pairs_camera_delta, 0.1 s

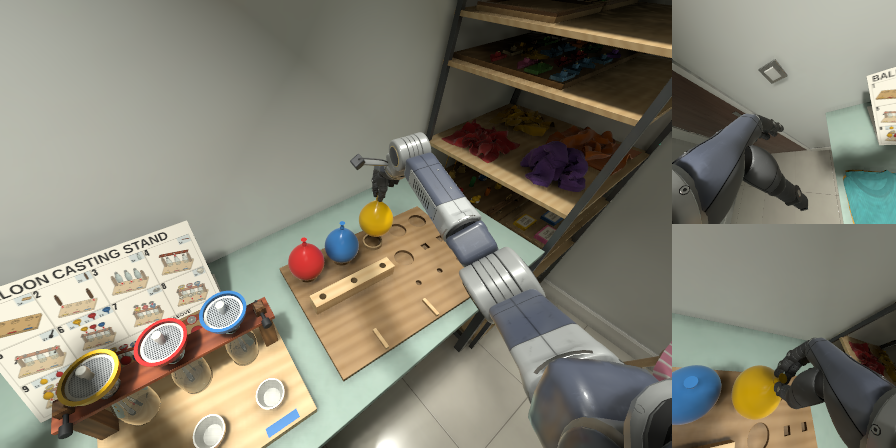R 123 -80 828, -1 71 71, -8 -71 70, 3, tips 15 38 124, 24 58 125, 7 54 125, -10 40 60, -21 39 54. L -693 247 179, 0 71 70, 87 34 -35, 96, tips 15 12 123, 21 -106 124, 4 -106 125, -13 -107 122, -28 -104 102. Base. Camera 1547, 0 -71 -70

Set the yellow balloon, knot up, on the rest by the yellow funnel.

R: position x=-3 y=-19 z=-48 rotation rx=-0.3 ry=-3.5 rz=-3.5 grip=-3 thumb thumb_x=+2 thumb_y=+9 thumb_z=-2 index index_x=-2 index_y=-6 index_z=-2 middle middle_x=-1 middle_y=-3 middle_z=-1 ring ring_x=+0 ring_y=+0 ring_z=-1 little little_x=+0 little_y=+1 little_z=-2 | L: position x=+0 y=+0 z=+0 | base forward=+0 left=+0 turn_left=+0.0
